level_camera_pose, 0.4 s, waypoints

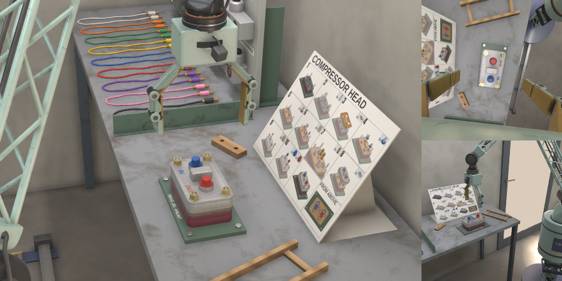R 0 721 1292, 0 100 0, -96 0 -29, 176. Base. Camera 930, 1 50 86, 100 -3 0
R500680573500600500404500471176 B500500500

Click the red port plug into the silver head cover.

done
